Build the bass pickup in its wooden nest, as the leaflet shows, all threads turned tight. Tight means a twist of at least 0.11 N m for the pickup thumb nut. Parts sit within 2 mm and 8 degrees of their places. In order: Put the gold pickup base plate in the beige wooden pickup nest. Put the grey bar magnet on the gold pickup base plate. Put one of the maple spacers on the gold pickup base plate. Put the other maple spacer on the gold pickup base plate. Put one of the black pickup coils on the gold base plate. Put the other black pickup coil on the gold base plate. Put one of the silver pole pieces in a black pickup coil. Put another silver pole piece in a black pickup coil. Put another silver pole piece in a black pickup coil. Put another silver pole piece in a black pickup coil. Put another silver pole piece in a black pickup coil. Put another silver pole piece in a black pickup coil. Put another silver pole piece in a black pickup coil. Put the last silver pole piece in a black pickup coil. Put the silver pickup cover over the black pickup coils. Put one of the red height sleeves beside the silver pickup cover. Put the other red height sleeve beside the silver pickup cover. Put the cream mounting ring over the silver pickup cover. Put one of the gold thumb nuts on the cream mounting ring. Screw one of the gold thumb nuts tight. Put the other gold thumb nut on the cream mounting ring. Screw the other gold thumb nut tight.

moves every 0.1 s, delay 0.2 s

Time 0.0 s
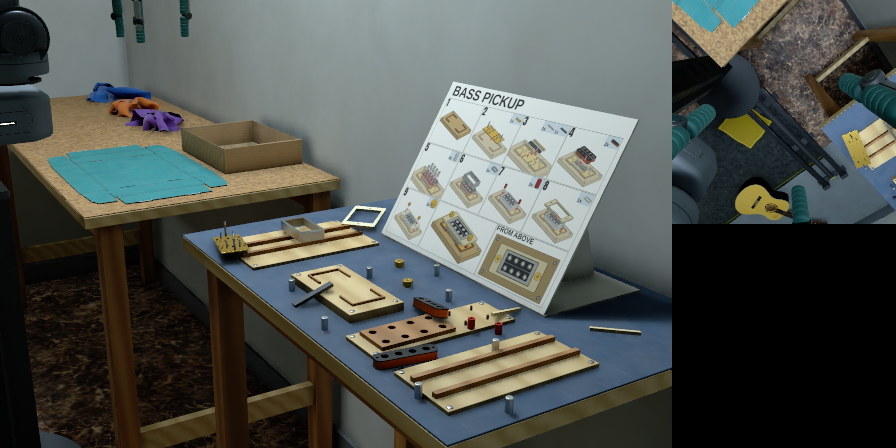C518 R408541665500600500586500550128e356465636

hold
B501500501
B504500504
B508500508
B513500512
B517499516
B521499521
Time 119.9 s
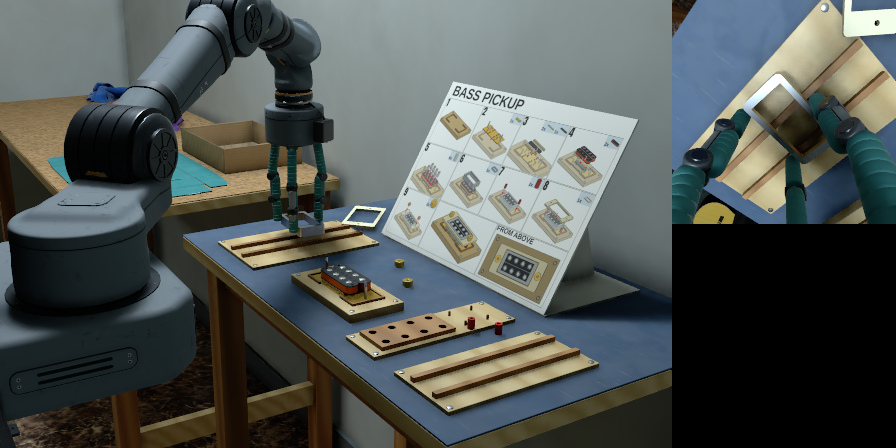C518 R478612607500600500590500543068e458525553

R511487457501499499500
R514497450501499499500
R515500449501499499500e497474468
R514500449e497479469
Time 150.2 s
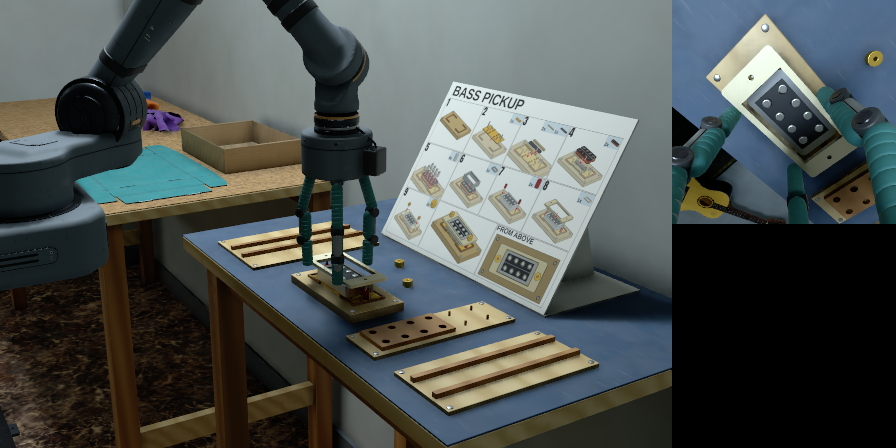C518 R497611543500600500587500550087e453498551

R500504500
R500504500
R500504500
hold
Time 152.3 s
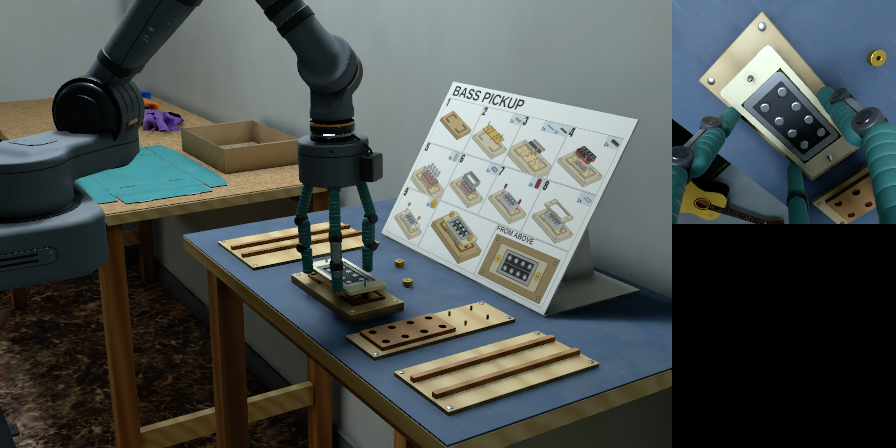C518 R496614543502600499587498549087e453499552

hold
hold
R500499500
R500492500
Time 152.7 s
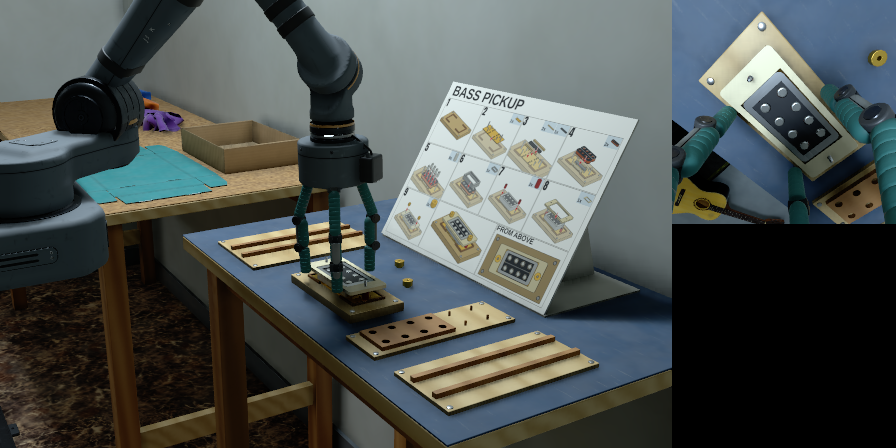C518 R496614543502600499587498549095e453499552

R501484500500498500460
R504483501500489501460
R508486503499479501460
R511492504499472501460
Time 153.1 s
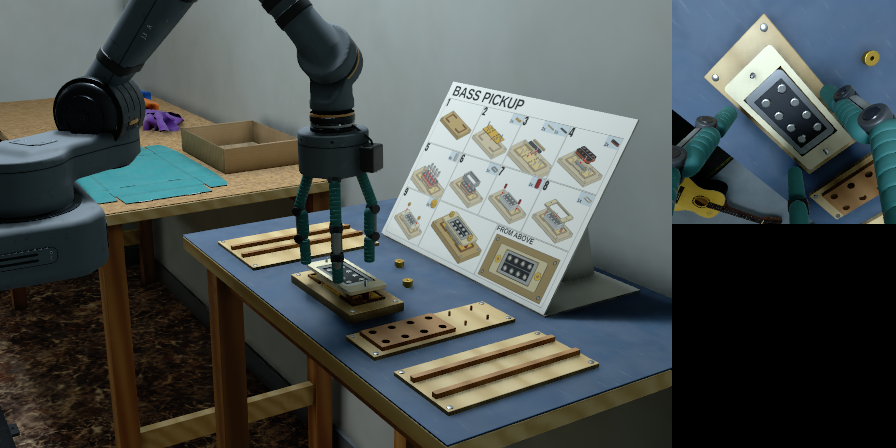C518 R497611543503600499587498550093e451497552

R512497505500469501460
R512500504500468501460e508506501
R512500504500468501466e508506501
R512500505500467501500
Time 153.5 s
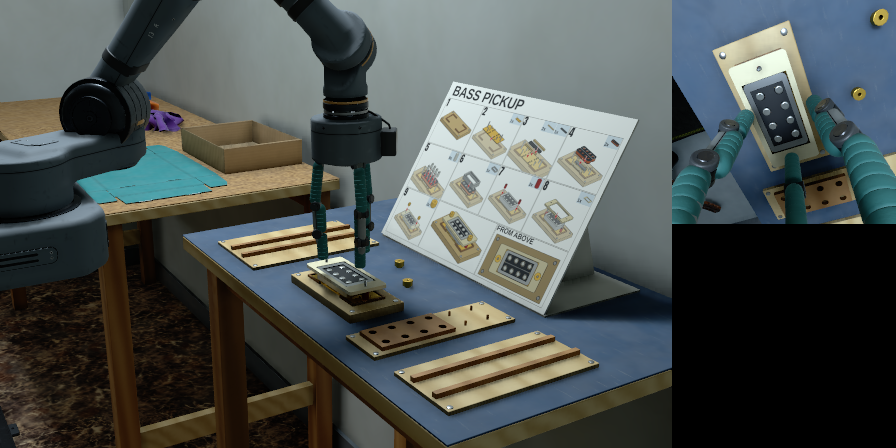C518 R502606545502600499556500583057e453497552

R512500505500467500500
R512500504500467500500
R512500505500468500500
R512500505500468501500
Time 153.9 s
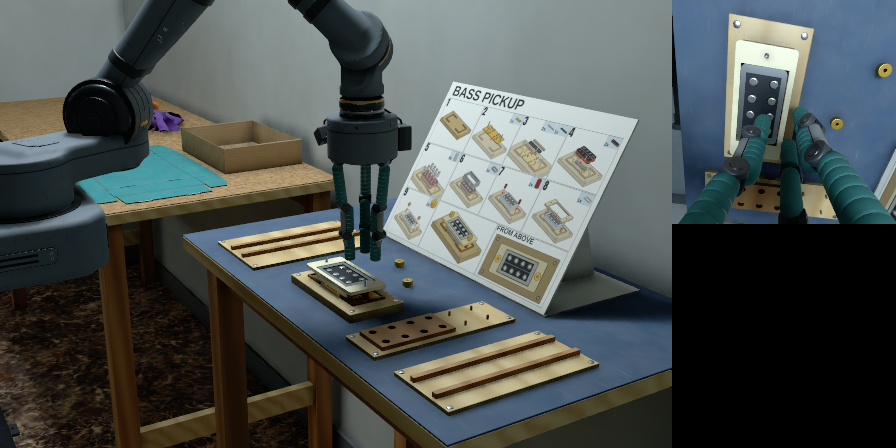C518 R506606547501600499515501599027e457499552

R513500504500467501500
R512500504500467500500
R512500505500468500500
R512499505500467500500
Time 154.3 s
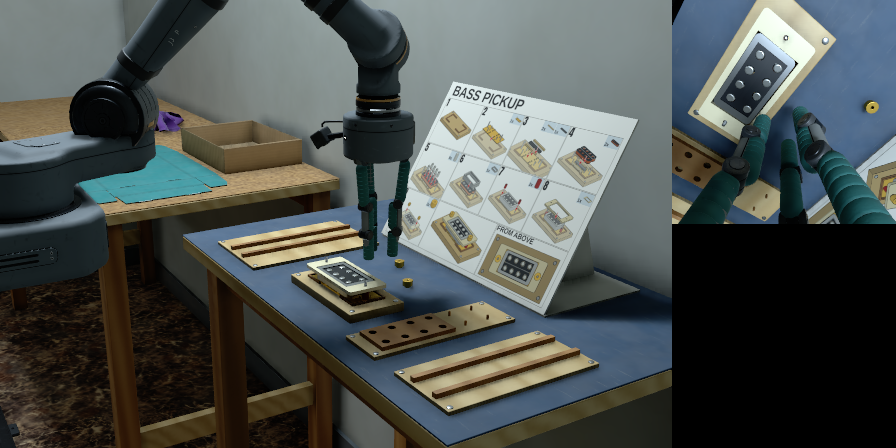C518 R512606549500600499461501592028e462500552

R512500505501467500500
R512500504501467500500
R512500504500468500500
R512500505500469500500
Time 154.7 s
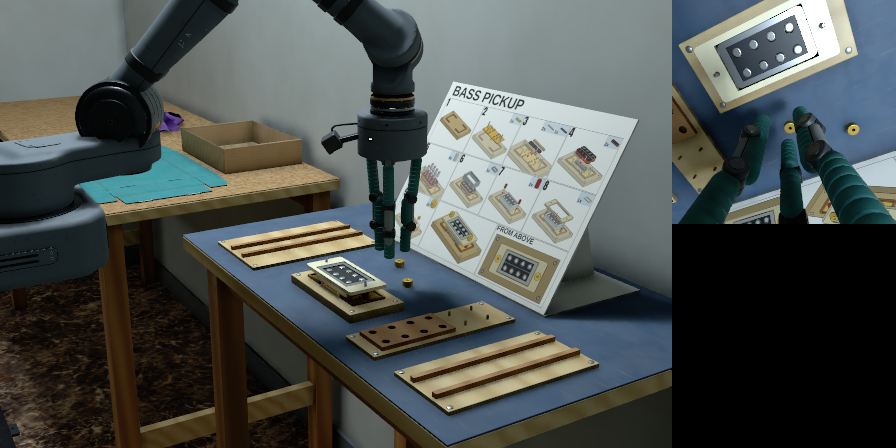C518 R517606551500600500425500566028e466501551

R511501505500471500500
R508507503500478500500
R505514502501485500500
R503516501501492500500
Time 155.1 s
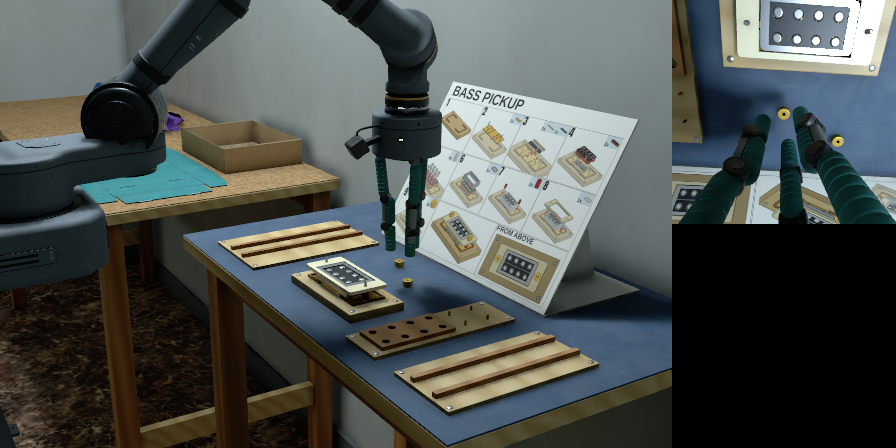C518 R522607553500600500402500521028e471503551

R501514500
R500508500
hold
hold
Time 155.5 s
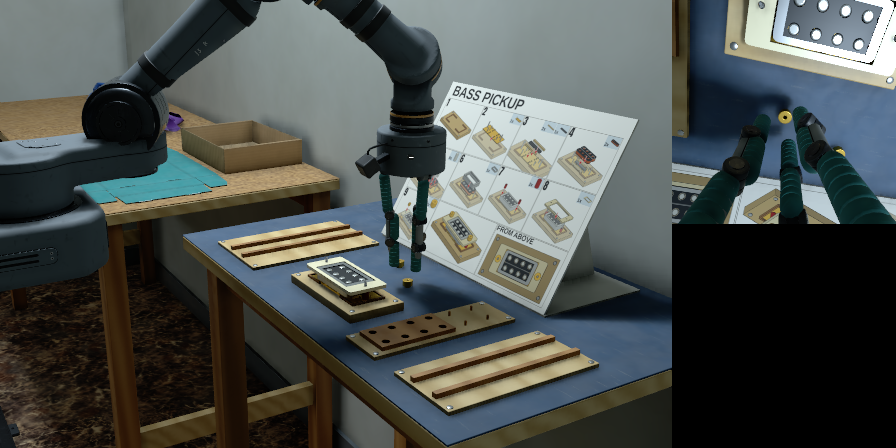C518 R523613553499600501401499511028e474506550

hold
hold
R500505500
R500510501
R500513501
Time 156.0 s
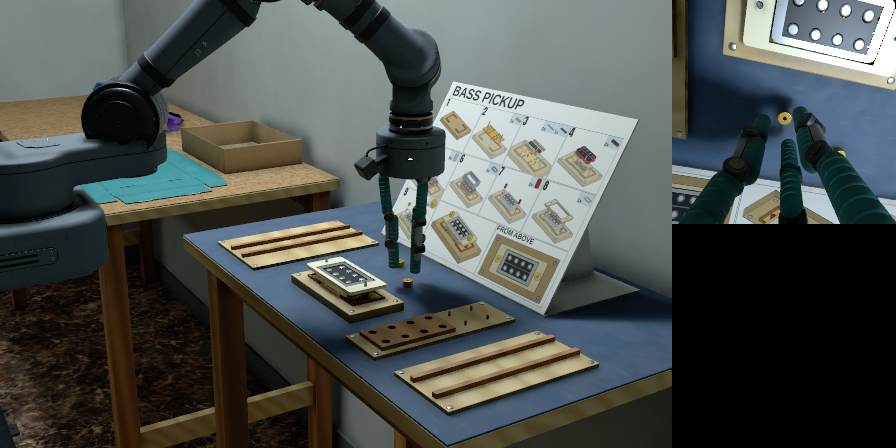C518 R523613553500600501401500511028e474506551

R500512500
R500510500
R500507500499500500472
R500504500
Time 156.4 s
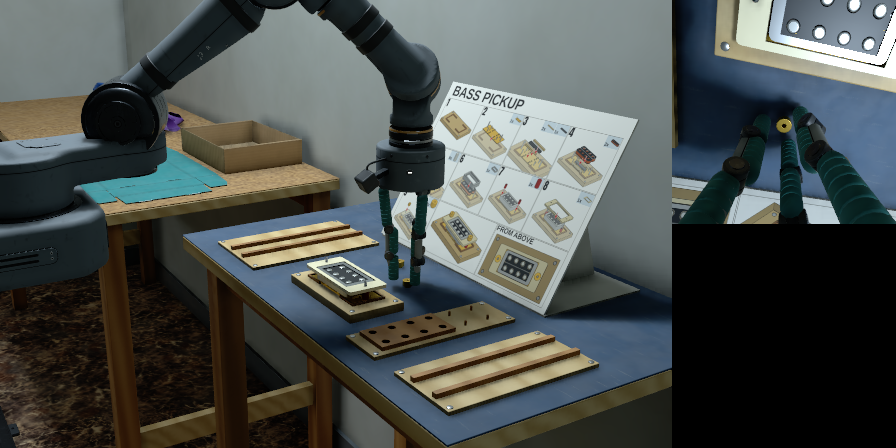C518 R523619553500600501401500511028e476509551

R500502500500500500500
R500500500
hold
hold
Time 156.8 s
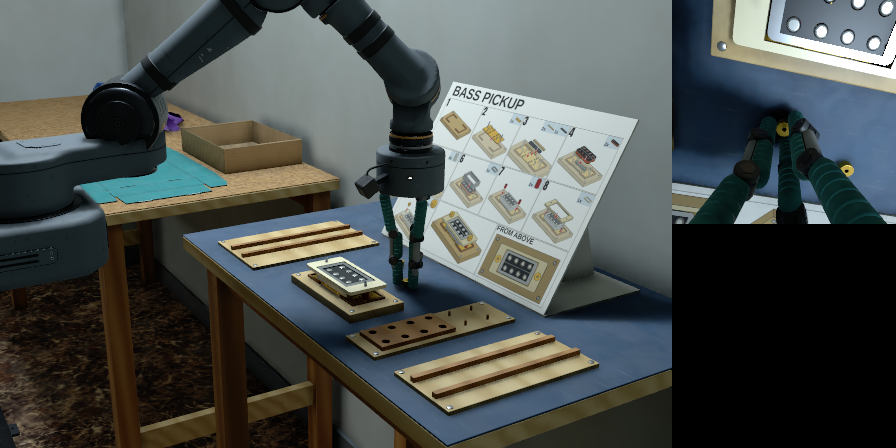C518 R523620554500600500401500511015e477510551

hold
hold
R500499500
R500491500
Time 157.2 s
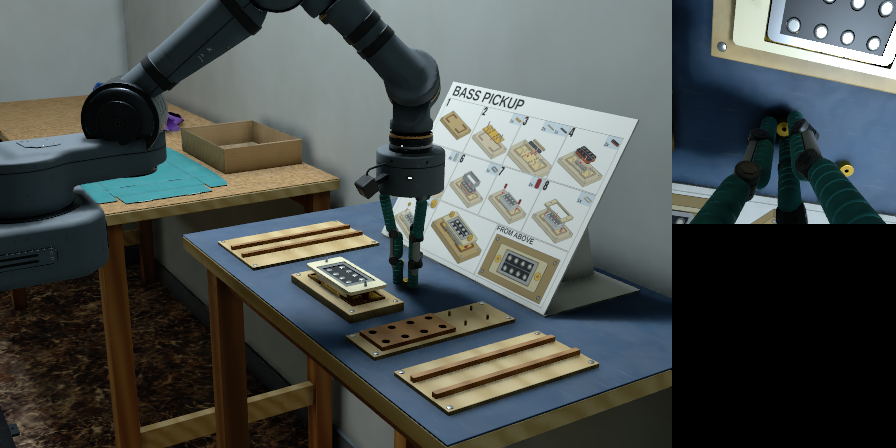C518 R523620553500600500401500511014e477510551

R499481499500499500500
R496469496500495500500
R492463490500490500500
R485474480500480501500
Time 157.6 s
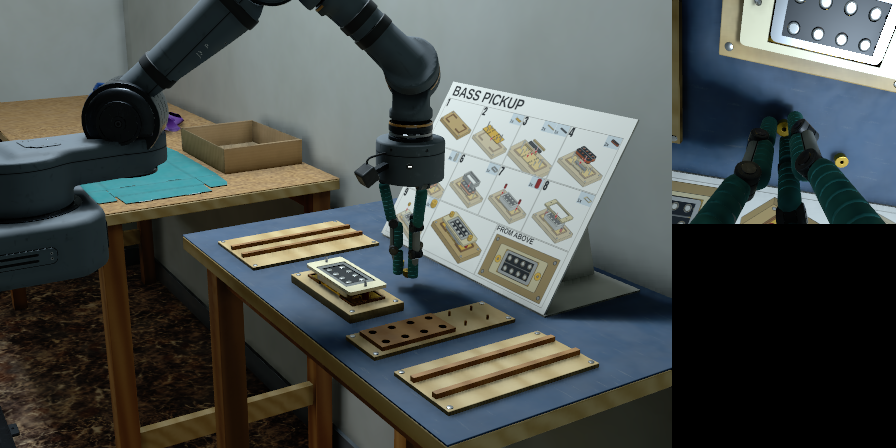C518 R523614553500600500400500510014e475508551

R478490472500471501500
R475499468500468501500e484487485
R475500468500468501500
R478500474499472500500
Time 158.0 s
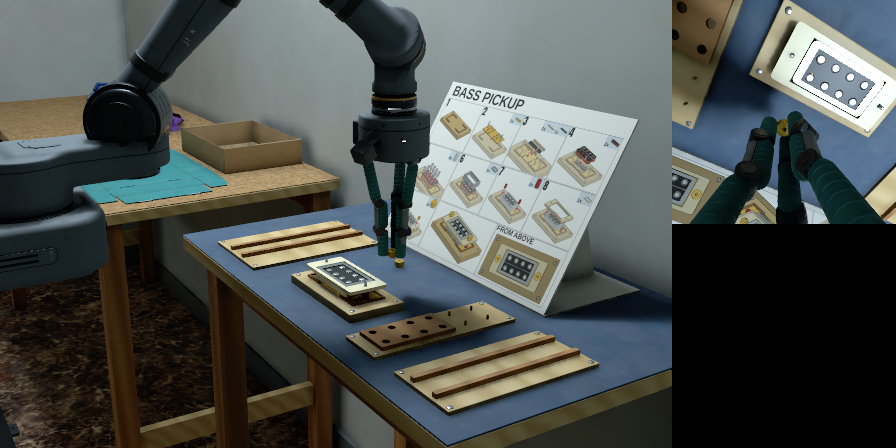C518 R516605544500600501403501476014e467499546

R483502478499477500500
R490506487500486501500
R496510495500494501500
R499508499
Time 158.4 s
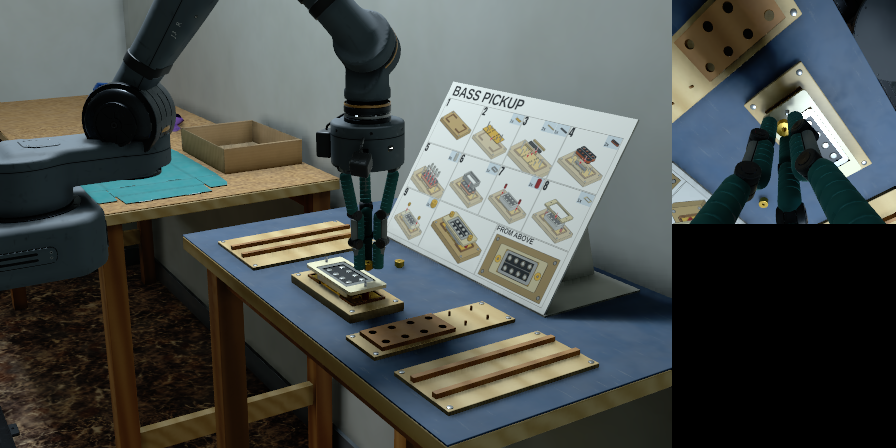C518 R507606533501600501419501441014e462495540

hold
hold
hold
hold
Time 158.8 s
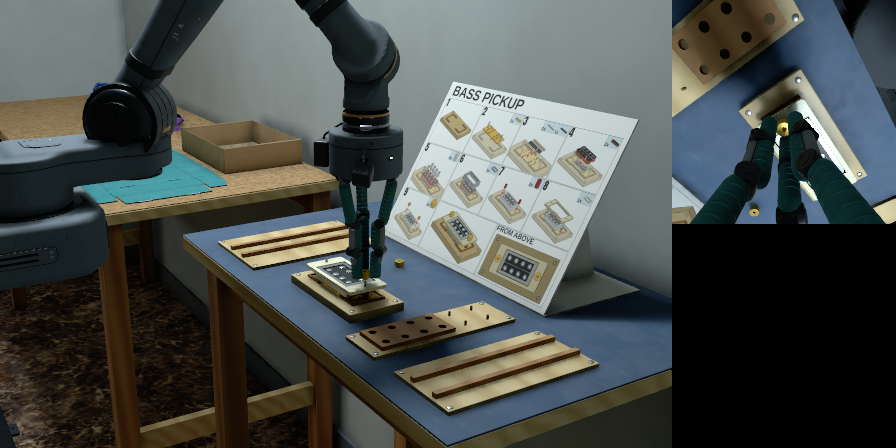C518 R506608532500600500421500439014e463495539

R501500500
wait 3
R500501500
R500502500
R500503500
R500504500
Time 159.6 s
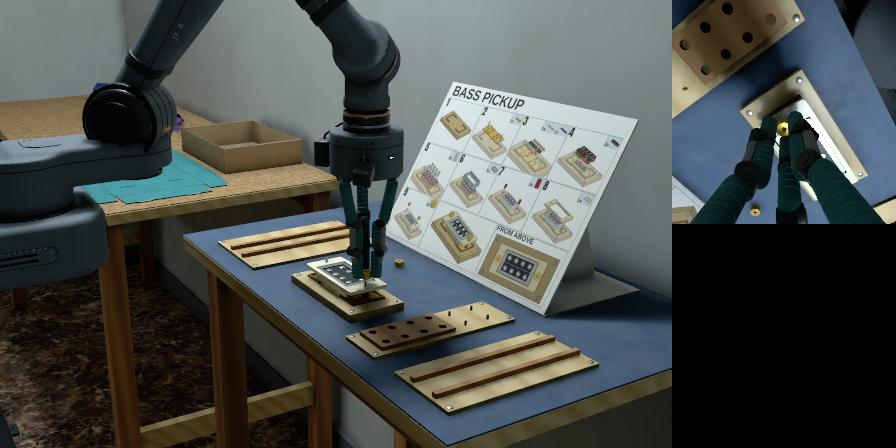C518 R507608532500600500421500439014e463495539

R500504500
R500504500
R500504500
hold
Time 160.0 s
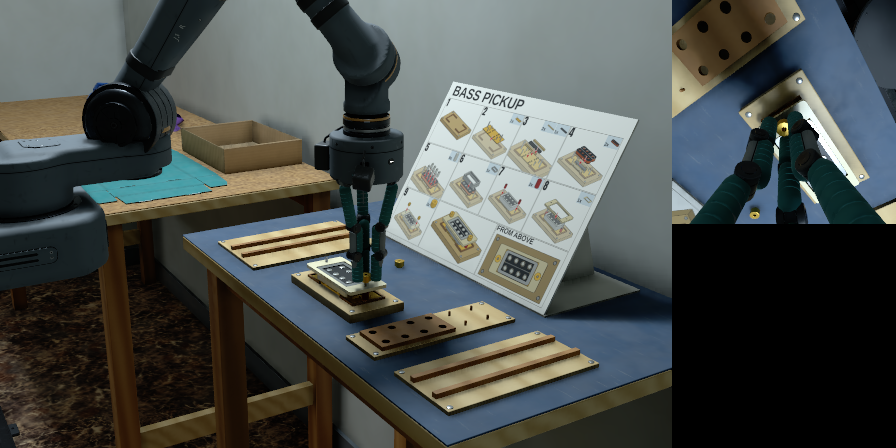C518 R507610532500600501421500439014e464496538

hold
R500500500
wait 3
R500500500500500500510
hold
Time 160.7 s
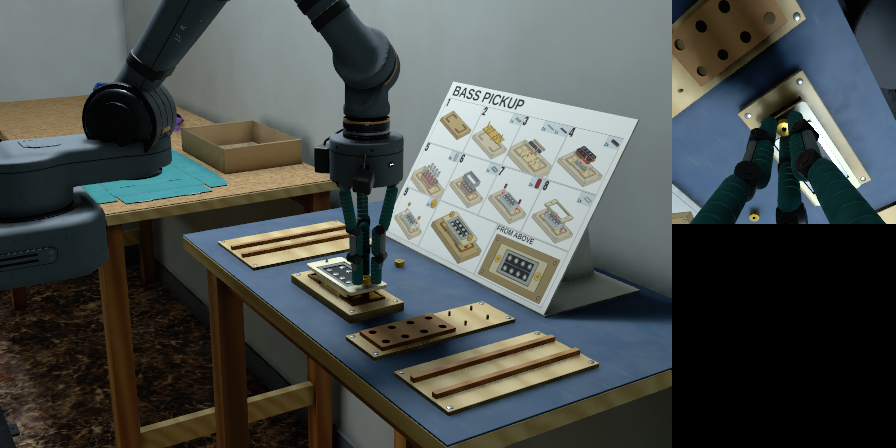C518 R507611532500600500421500439014e464496539

R500500500500509500500
R500500500500531500500
R500500500500549500500
R500500500500555500490
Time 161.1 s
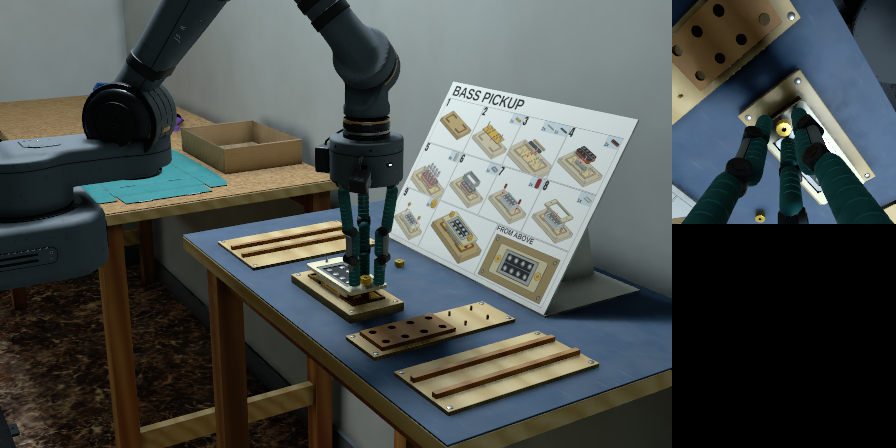C518 R507611532500600500414500448024e464496539

R500501500500555500500
R500501500500556500500
R501500500500556500500
R500500500500556500497
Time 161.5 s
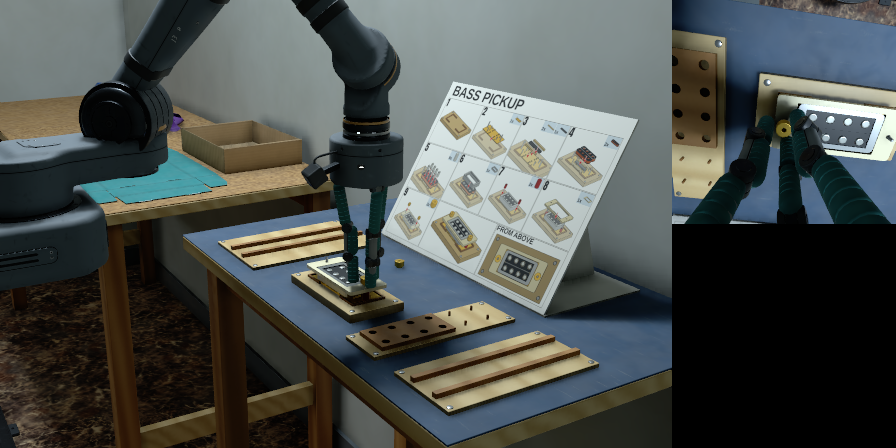C518 R507611532500600501404500528016e464497540

R501499500500556500500
R501499500500556500500
R501499500500556500500
R501499500500556499500
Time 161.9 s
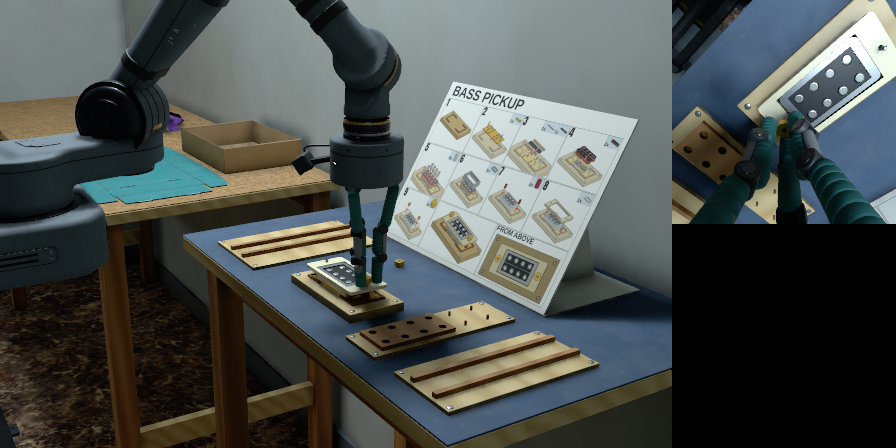C518 R507611532499600500458499591015e463499541

R501499500500556499500
R501499500500555499500
R501499500500555499500
R501499500500556500500
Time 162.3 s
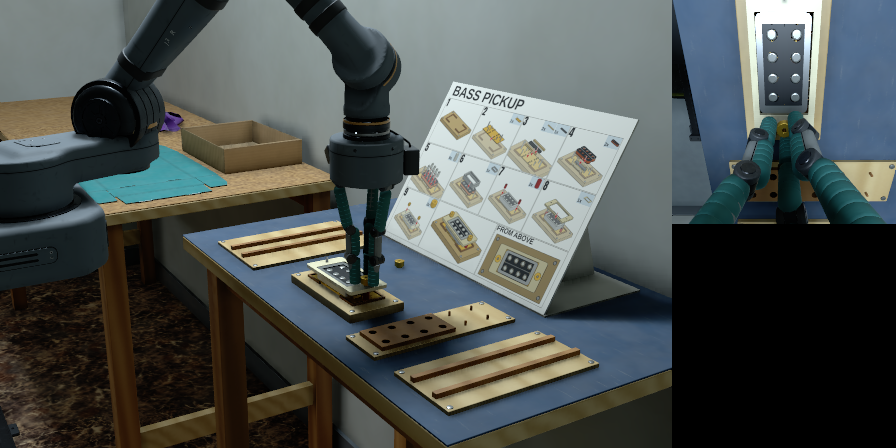C518 R507611532500600500541500591015e462500542

R501499500500557500500
R501500500500557499500
R500499500500555499500
R500499500500555500500e497505503
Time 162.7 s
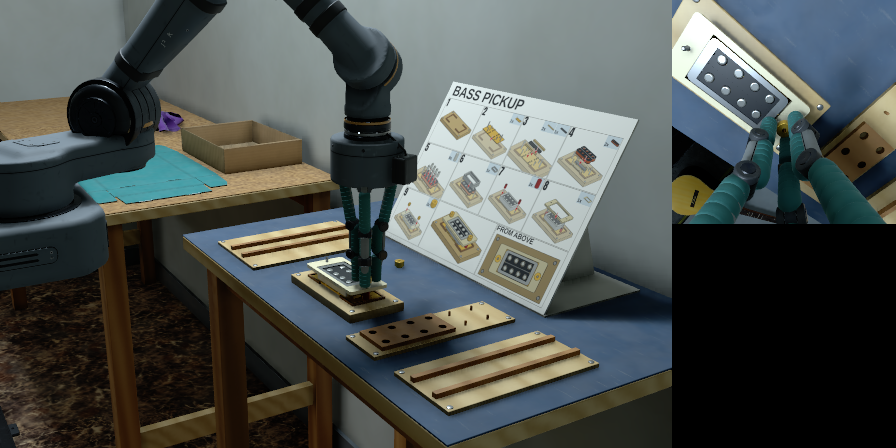C518 R507611532499600500592501539015e462501543

R501500500500557500500
R500499500499556499500
R500499500500556500500
R500500500500556500500
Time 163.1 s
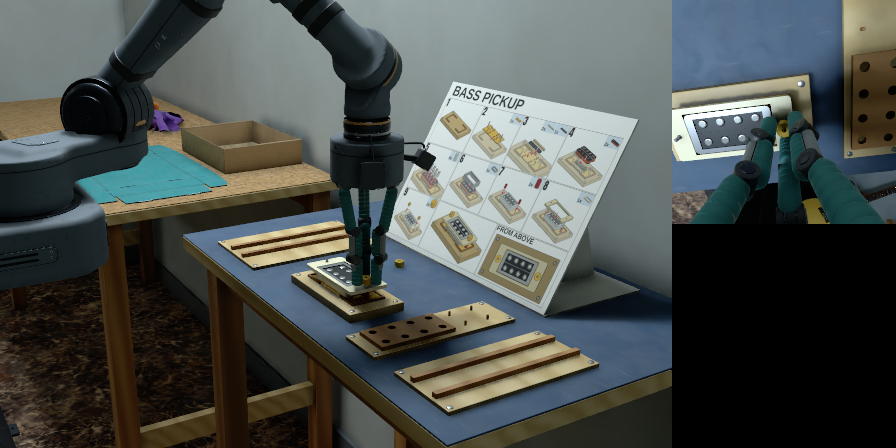C518 R507611532500600500585500447015e461503544

R500500500500556500500
R500499500500556500500
R500499500500547500500
R500499500500525500500
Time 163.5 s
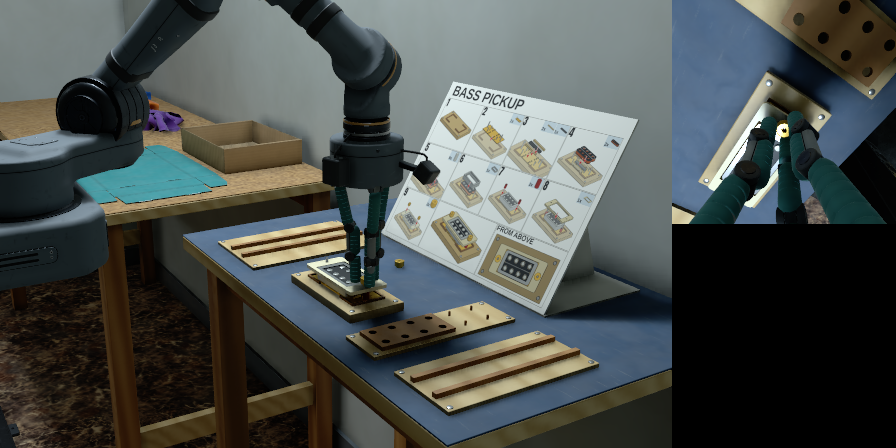C518 R507611532500600500517500401015e460504545

R500499500500507500500
hold
hold
hold
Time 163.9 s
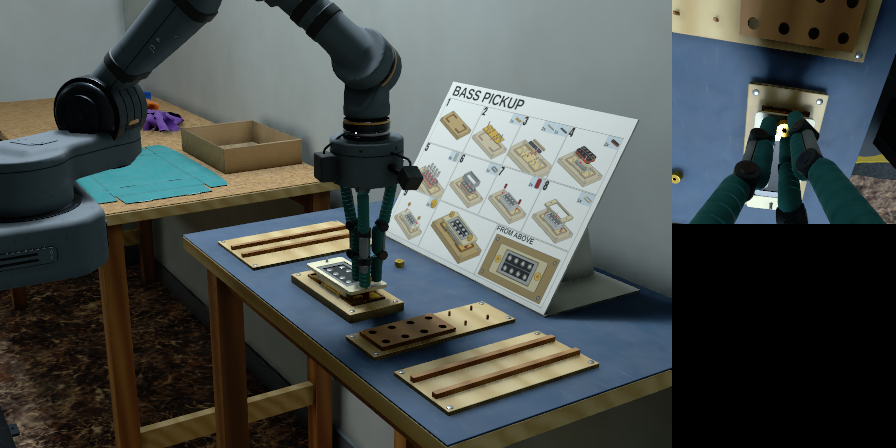C518 R507611532500600500484500401015e459505545

hold
R499499500
hold
hold
R500499500500500500507
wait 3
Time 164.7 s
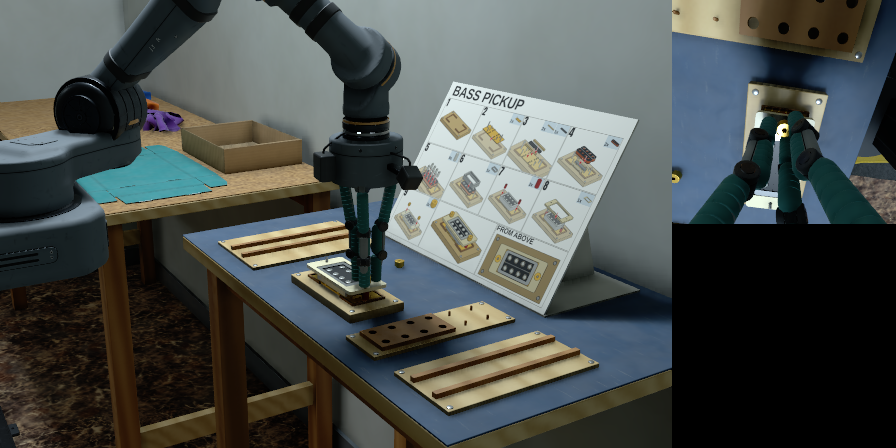C518 R507611532500600500484500401017e459504545

R500500500500499501500
R500500500500480500500
R500500500500457500500
R499500500500445500500
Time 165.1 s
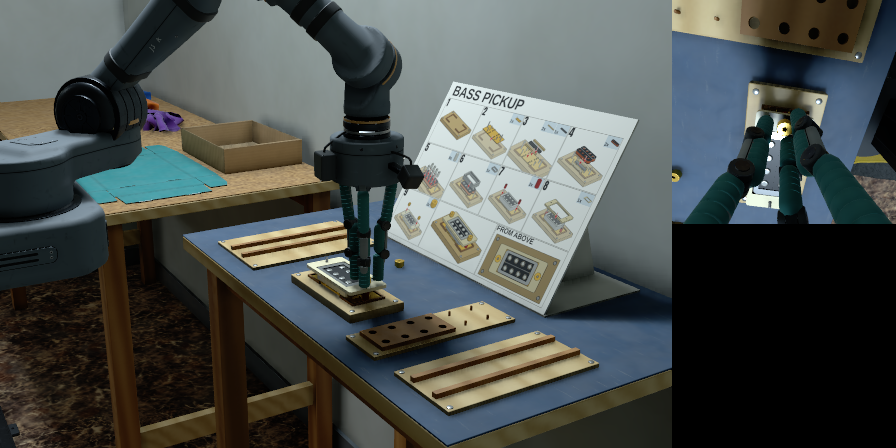C518 R507610532500600500485500401022e459504545

R500500500500441500500
R500500500500441500500
R500500500500442500500
R500500500500442500500e500501500
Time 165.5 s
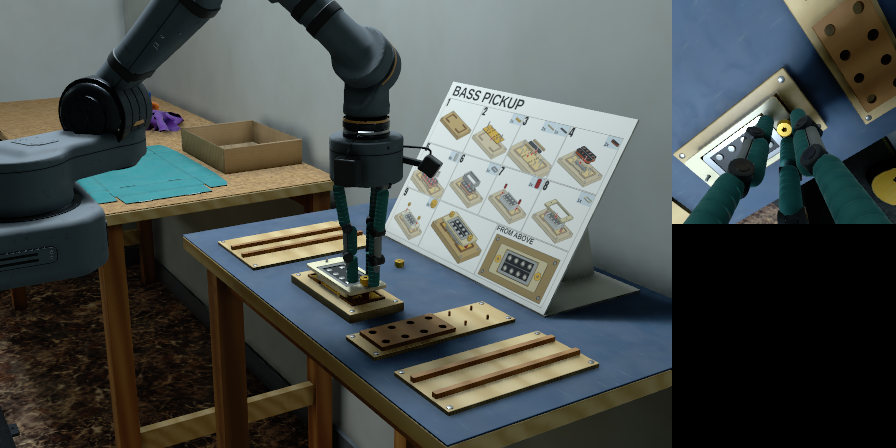C518 R507610532500600500565500424022e460503545

R500500500500441500500
R499500501500441500500
R500500500500442500500
R501500500500441500500
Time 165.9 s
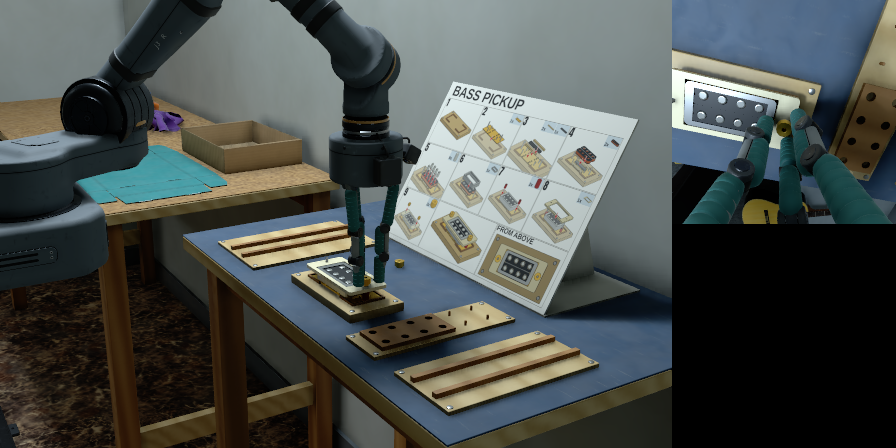C518 R506610532500600500600500503022e460502545

R500500500500441500500
R500500500500442500500
R500500500500442501500
R500500500500442501500
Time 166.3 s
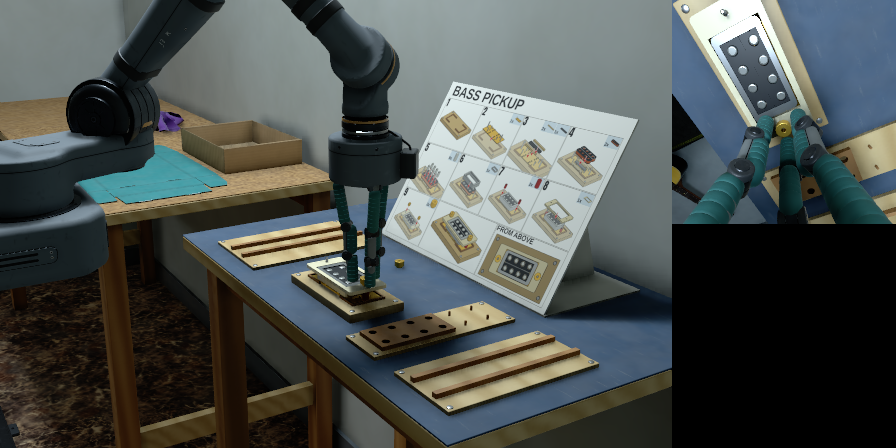C518 R506611532501600500561500579022e461501544

R500500500500442500500
R500500500500441500500
R500500499500441500500
R500500500500442500500
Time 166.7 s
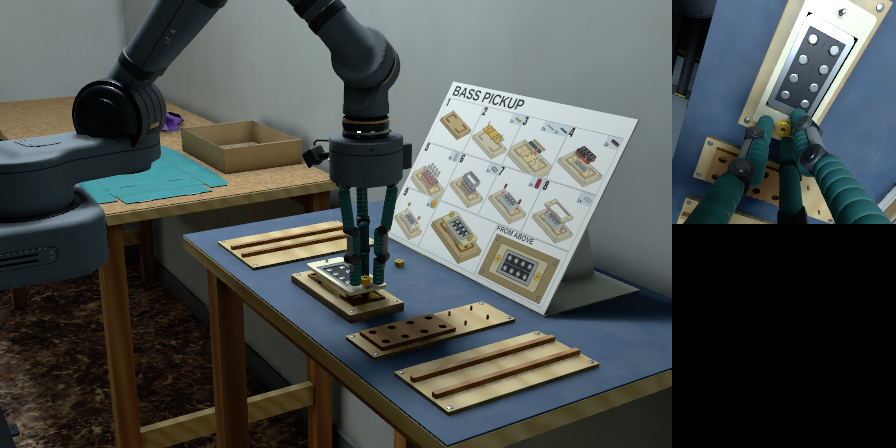C518 R507610532500600500488500599022e462499542

R500500500500442500500
R499500500500441501500
R500500500500443501492
R500500500500462500500
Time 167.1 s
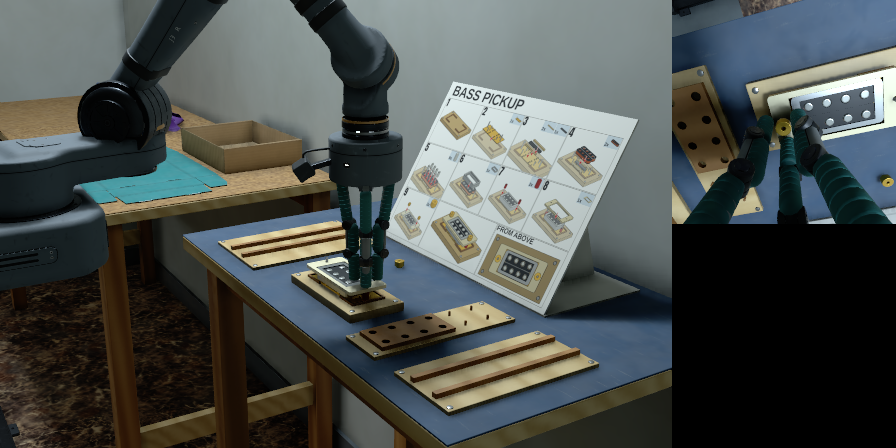C518 R506610532500600500410500543022e463497541

R500500500500485500500
hold
R500500500500502500500
R500500500500520500500
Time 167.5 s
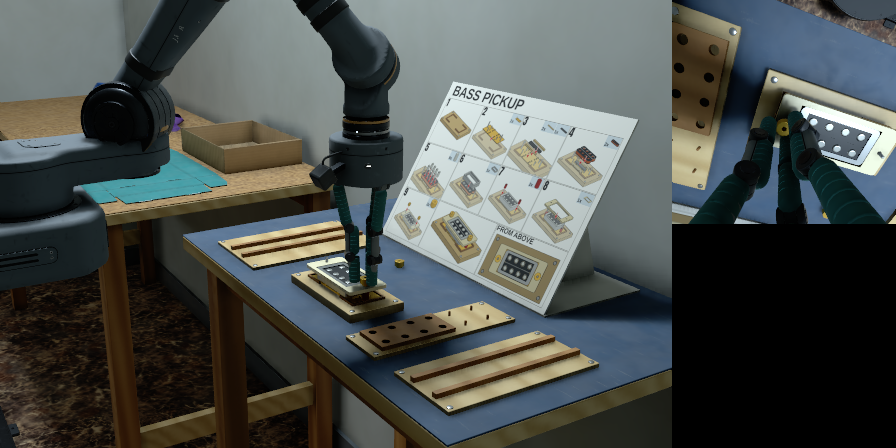C518 R507610532500600500400500499015e464497539

R500500500500543500500
R500500500500556500500
R500500500500559500500e496505506
R500500500500559500500
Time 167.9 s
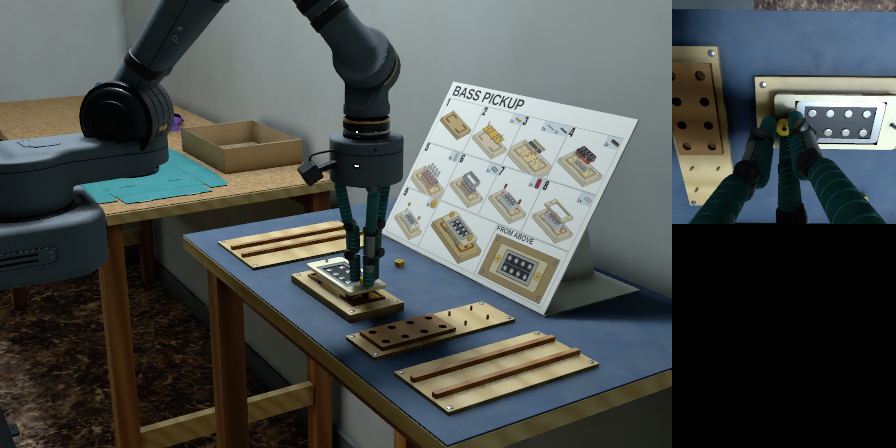C518 R507611532500600500408500540015e464497540

R500500501500558499500
R500500501500558499500
R500500500500559500500
R500500500500559500500
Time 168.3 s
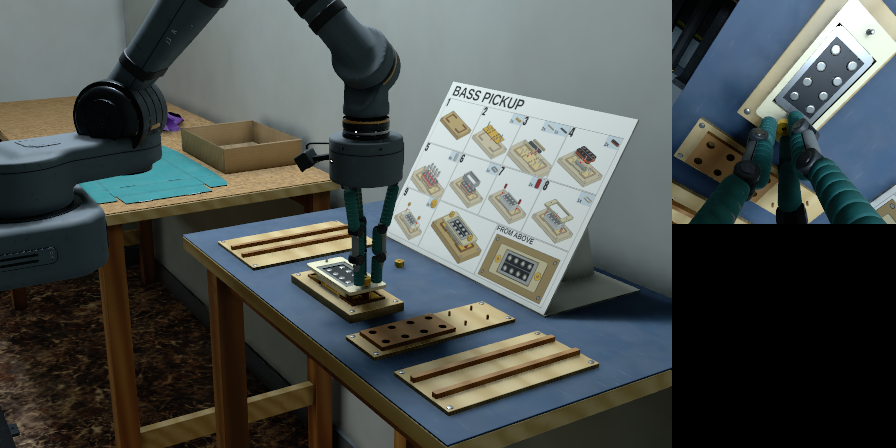C518 R507611532500600500474500596015e462499542

R500500500500559500500
R500500500500558499500
R500500500500558499500
R500500500500559500500
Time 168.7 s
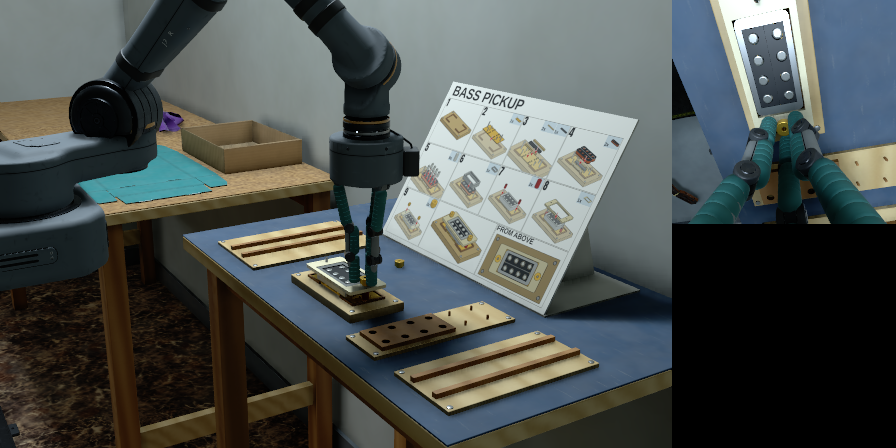C518 R506611532500600500559500581015e462500543

R501500500500559500500
R501500500500558500500
R500500500500559499500
R500500500500559499500
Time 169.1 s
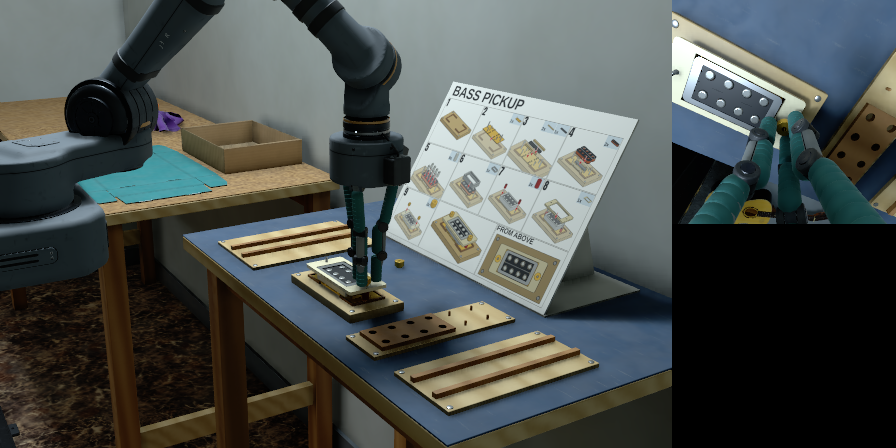C518 R506611532500600500600500506015e461501544

R500500500500559500500
R500499500500559500500
R500499500500559500500
R500499500500558500500
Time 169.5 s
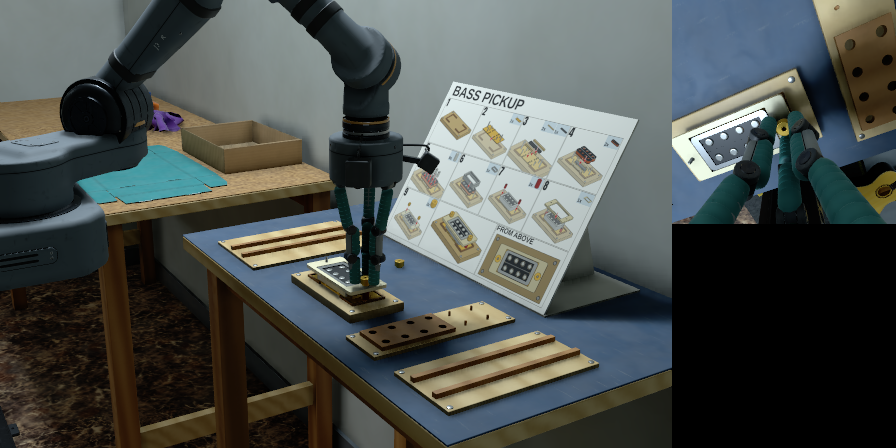C518 R506611532500600500567500426015e460503545

R500500500500556500500
R501500500500539500500
R500499500500516500500
hold
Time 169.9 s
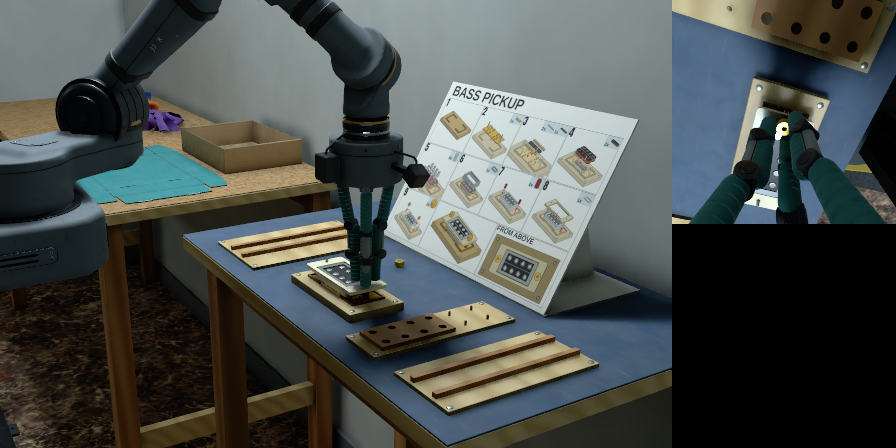C518 R506611532500600501498501400015e459504545

hold
R500500500500499500506
hold
hold
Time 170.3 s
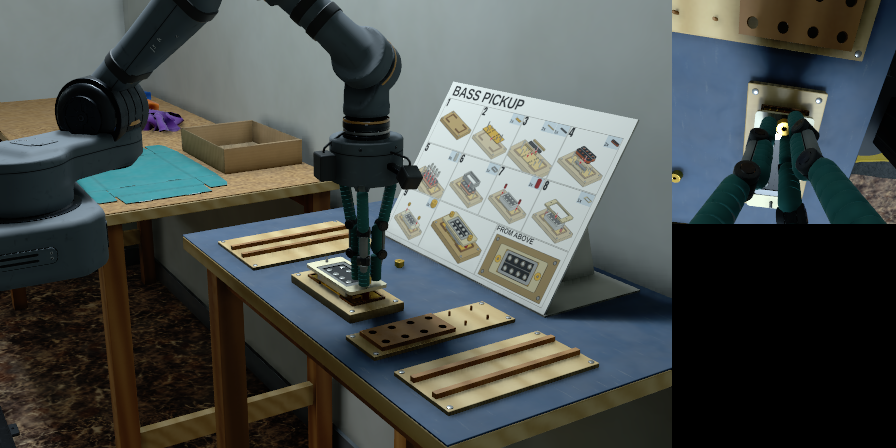C518 R506611532500600501483500401015e459504545

hold
R500500500500499500500
R500500500500480500500
R500500500500457500500
